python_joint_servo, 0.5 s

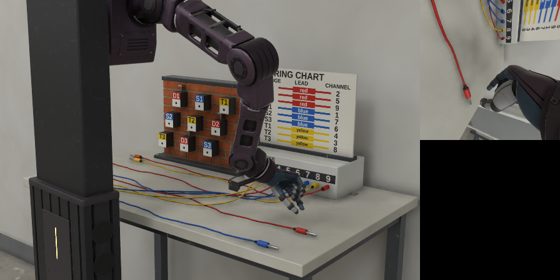R joints -1 72 -73 100 -40 -58 84, 264 -439 65, 14 -65 -75, 97 24 -3, 11, tips 13 22 104, 13 56 105, 5 36 62, -8 34 55, -18 33 50. Torso joints 874. Base. Camera -913 -1335 561, 68 70 -22, 72 -70 0
arm.servo_j([-0.017, 1.260, -1.276, 1.746, -0.697, -1.007, 1.463])
arm.gripper.move(0.011)
arm.move_thumb(0.013, 0.022, 0.104)
arm.move_index(0.013, 0.056, 0.105)
arm.move_middle(0.005, 0.036, 0.062)
arm.move_ring(-0.008, 0.034, 0.055)
arm.move_little(-0.018, 0.033, 0.050)
torso.move(0.874)
base.move(0.000, 0.000, 0.000)

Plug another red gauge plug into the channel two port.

arm.servo_j([-0.019, 1.213, -1.244, 1.718, -0.604, -1.063, 1.501])
arm.move_thumb(0.012, 0.022, 0.104)
arm.move_index(0.012, 0.057, 0.105)
arm.move_middle(0.005, 0.037, 0.063)
